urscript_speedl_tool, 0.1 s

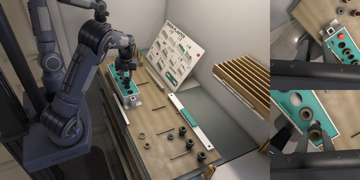R -45 706 843, 0 100 0, 99 0 -16, 31. L -199 641 1114, -1 100 0, 91 0 -40, 32. Base. Camera 854, 0 69 73, 100 0 0

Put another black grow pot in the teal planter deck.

speedl(in_tool([0.000, -0.003, 0.017, 0.00, 0.00, 0.00]), a=5) # right
rq_move(252) # right
speedl(in_tool([0.000, 0.000, 0.000, 0.00, 0.00, 0.00]), a=5) # left
rq_move(182) # left
set_base([0.000, 0.000, 0.00])
